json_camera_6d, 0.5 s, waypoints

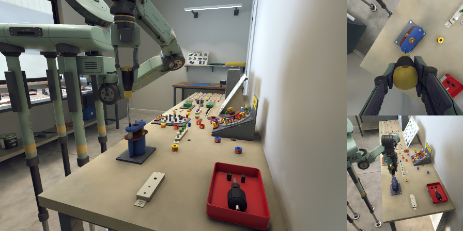R -146 -123 602, -1 96 26, 95 -8 31, 31. Base. Camera 331, 1 -96 -26
{"arm": {"position": [-0.146, -0.123, 0.602], "rotation": [-0.322, -0.251, 0.913, 0.947, -0.078, 0.313], "gripper": 0.031}, "base": [0.000, 0.000, 0.000]}

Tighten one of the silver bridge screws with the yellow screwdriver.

{"arm": {"position": [-0.146, -0.125, 0.601], "rotation": [-0.592, -0.218, 0.776, 0.806, -0.145, 0.574], "gripper": 0.022}, "base": [0.000, 0.000, 0.000]}
